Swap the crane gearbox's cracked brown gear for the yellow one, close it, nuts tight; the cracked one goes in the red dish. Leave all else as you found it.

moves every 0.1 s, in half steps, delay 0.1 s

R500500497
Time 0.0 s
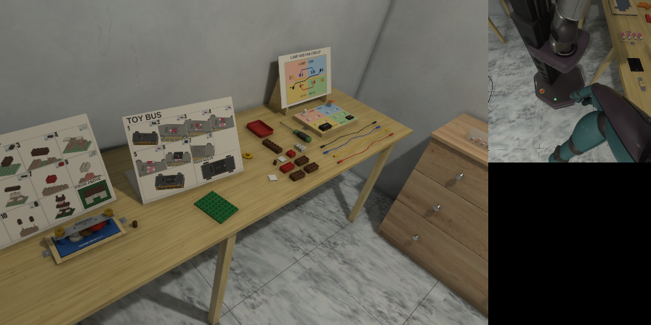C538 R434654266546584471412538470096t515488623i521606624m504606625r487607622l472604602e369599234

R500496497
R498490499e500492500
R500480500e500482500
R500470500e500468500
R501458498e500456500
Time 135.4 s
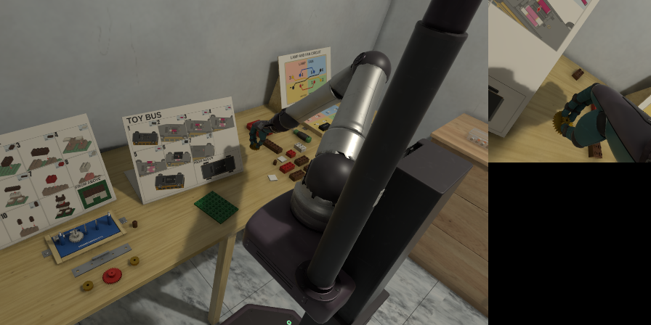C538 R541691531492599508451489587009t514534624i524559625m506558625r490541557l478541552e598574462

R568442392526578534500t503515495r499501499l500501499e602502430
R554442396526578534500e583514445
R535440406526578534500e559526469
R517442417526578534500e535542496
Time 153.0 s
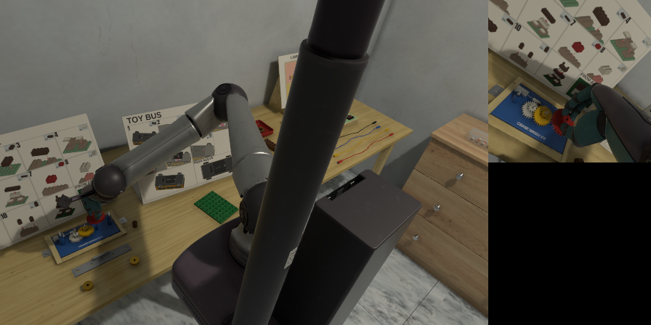C538 R417693421500600500434501575010t515535623i524560625m506560624r490542556l478542551e505603446

hold
hold
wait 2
R503500497500502503500
R502502494502500504500
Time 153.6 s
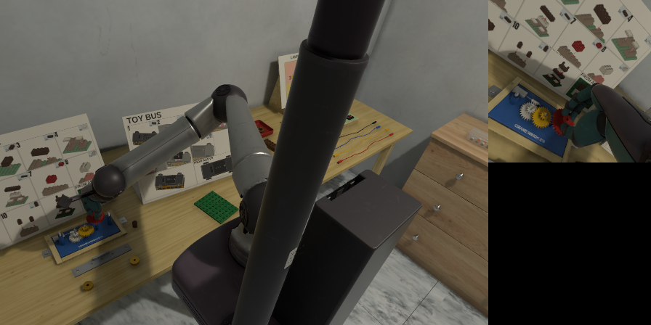C538 R417694422500600500434500575010t515535623i524560625m506560624r490542556l478542551e504604446

R502504494
R501504496
R501504498
R501504498t503513496r500501500
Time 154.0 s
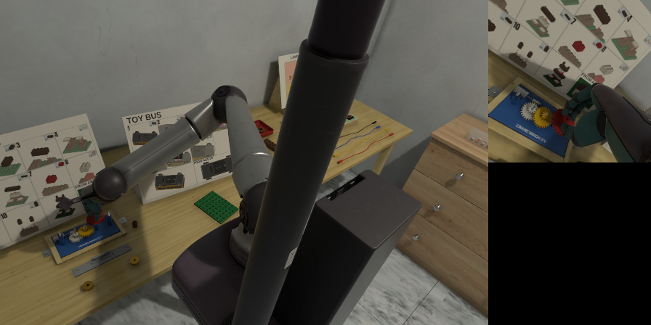C538 R417695421499600500434499576010t515535623i524560625m506560624r490542556l478542551e504605446

R501506498
R501506498
R501508498
R503508500
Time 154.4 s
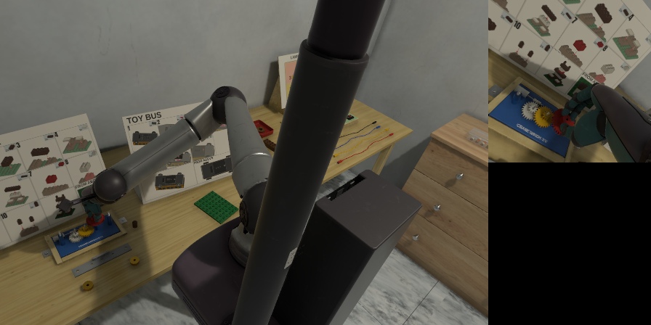C538 R417696421499600500434499575010t515535624i524560625m506559624r490543556l478542551e504605446

R503510500
R503510500
R501512498
R501510498
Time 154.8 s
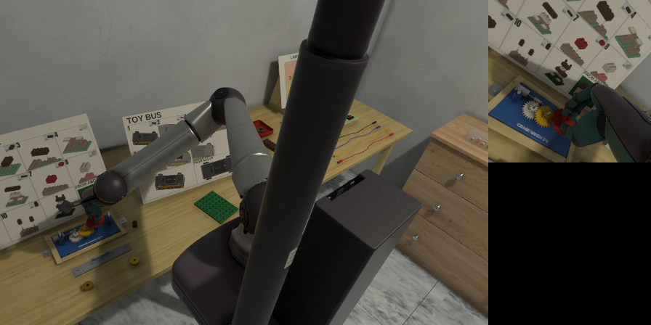C538 R417698421498600500434499575010t515535624i524560625m506559624r490543556l478542551e504606446

R503508500500494500500
R503504500499486502500
R503502500499480502500e517496505
R503500500500476500500
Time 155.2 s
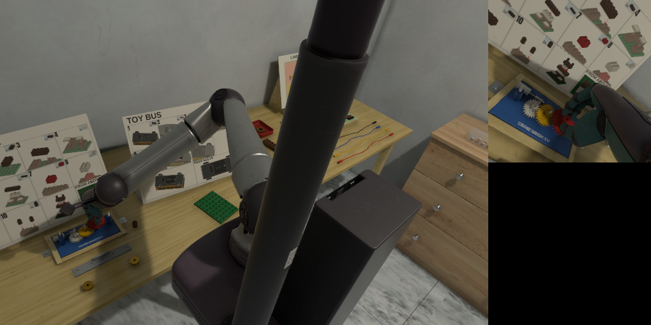C538 R417699421499600500433499574010t515535624i524560625m506559624r490543556l478542551e504607446

R503500500500474500500
R503500500500474500500e522492506
R503500500500474500500
R503500500500476500500
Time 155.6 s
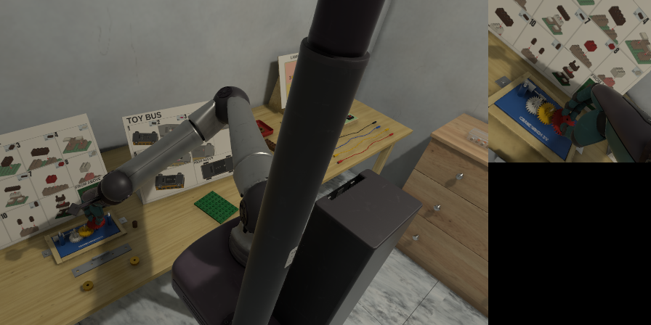C538 R417700421499600500424499564010t515535624i524560625m506559624r490543556l478542551e507605446

R503502500
R501504498
R501506498499496502500
R501508498t501514495
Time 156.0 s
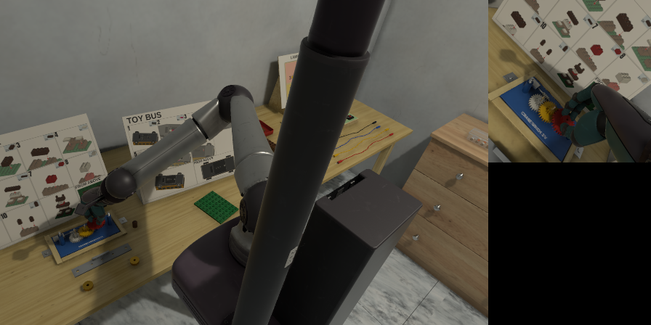C538 R417700421499600500417499556010t516535624i524560625m506560624r490543556l478542551e509604447

hold
R501506498
hold
hold
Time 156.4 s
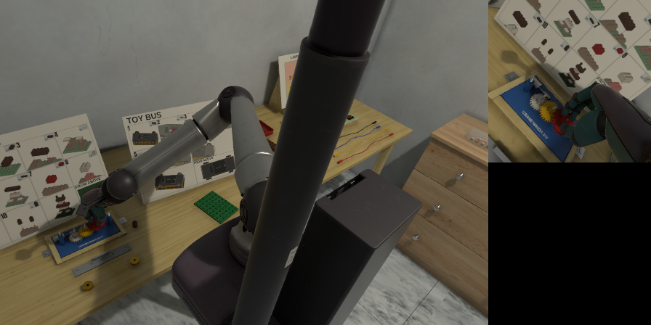C538 R417701421498600499417499556010t515535624i524560625m506560624r490543556l478542551e509605447

hold
hold
hold
Rt501510497i499494498m500495498
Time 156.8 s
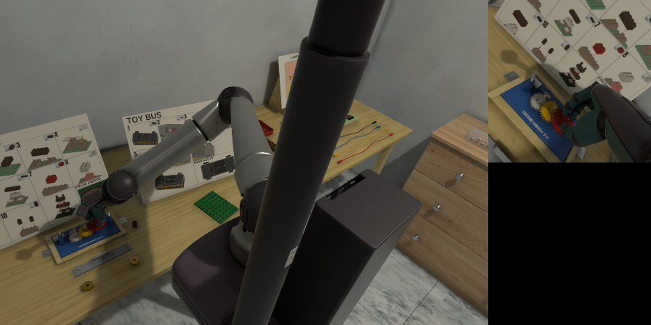C538 R417701421498600499417499556010t515535624i524560625m506560624r490543556l478542551e509605447

Rt500503499i500498499m500498499
R503498500t500499500i500501500m500501500
Rt500497500i500503500m500503500
Rt500495500i500505500m500505500
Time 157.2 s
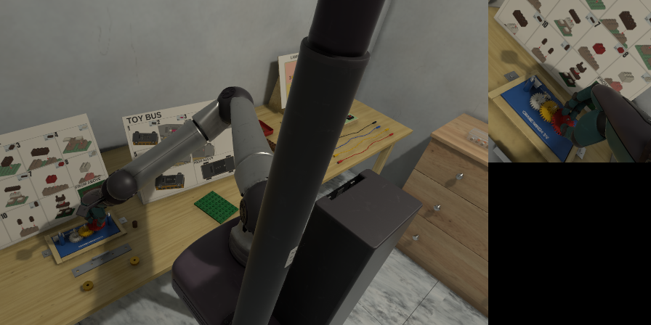C538 R417701421498600499417499556012t515534624i524561625m506561625r490543556l478542551e509605447

Rt500493500i500507500m500507500r500498503l501498502
R501498498i500504500r500499503l500499503
Rm500503501r500498507l501498506
R501494498
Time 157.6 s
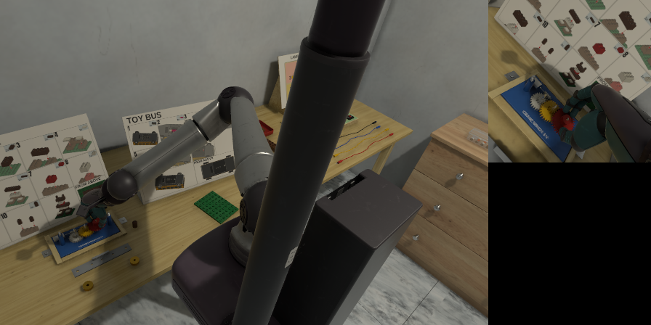C538 R417701421498600499417499556026t515527624i524568625m506568625r490542559l478540554e509605447

R501480498501504498500r500500504l500500503
R503460497501510498500r500500502l500500502e501478498
R506440490501514498500r500500502
R511430475500516500500
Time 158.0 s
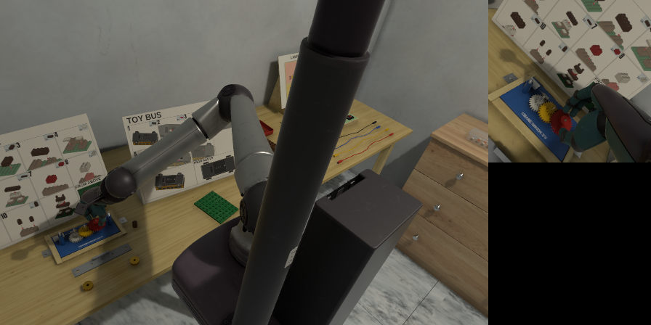C538 R417698421499600499418499558027t515527624i524568625m506568626r490541564l478539558e508604447

R526444446500516500500l501500501
R536470417501516498500e470494492
R542506407501516498500
R538530411501518498500
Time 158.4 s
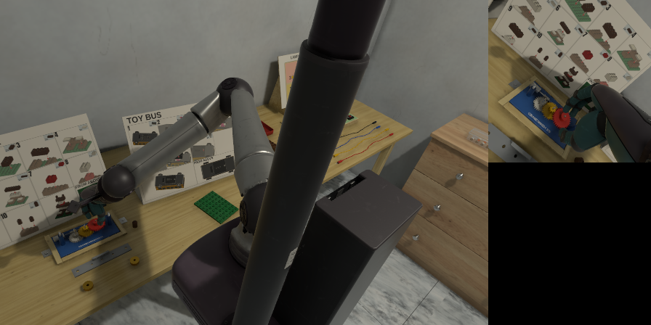C538 R421691413499600500424499565027t515526624i524568625m506568626r490541566l479539559e507599446

R531550431501518498500
R522556448500518500500e450558488
R516556464500516497500e461560490
R512548474498516499500e468552491
